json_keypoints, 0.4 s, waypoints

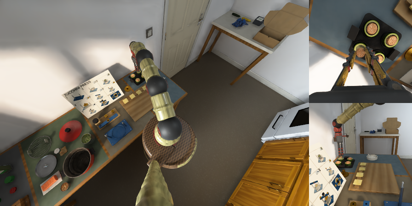R 744 -400 76, -1 1 -100, -43 90 1, 33. Base. Camera 24 137 986, 28 -33 -90, -75 -66 0
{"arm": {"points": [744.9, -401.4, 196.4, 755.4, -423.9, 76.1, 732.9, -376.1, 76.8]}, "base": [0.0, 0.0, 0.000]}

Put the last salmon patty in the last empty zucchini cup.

{"arm": {"points": [745.8, -402.3, 196.0, 756.9, -424.9, 75.9, 735.1, -378.7, 76.0]}, "base": [-0.1, 0.0, 0.000]}
